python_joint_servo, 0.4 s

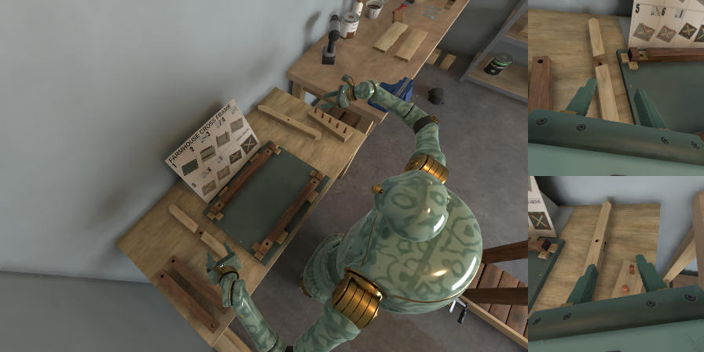R joints 24 70 -6 90 -103 55 -40, 578 -495 1001, 77 28 -57, 34 -94 1, 60. L joints 8 51 15 121 83 -76 -161, 514 378 995, 77 -28 -58, -33 -94 1, 60. Torso joints 302. Base. Camera 249 355 1912, 31 -32 -89, -79 -61 -5
right.servo_j([0.414, 1.230, -0.112, 1.564, -1.799, 0.953, -0.694])
right.gripper.move(0.060)
left.servo_j([0.135, 0.886, 0.262, 2.115, 1.448, -1.326, -2.803])
left.gripper.move(0.060)
torso.move(0.302)
base.move(0.000, 0.000, 0.000)

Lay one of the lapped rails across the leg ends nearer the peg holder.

right.servo_j([0.413, 1.230, -0.111, 1.565, -1.800, 0.952, -0.692])
left.servo_j([0.094, 0.869, 0.298, 2.088, 1.404, -1.307, -2.811])
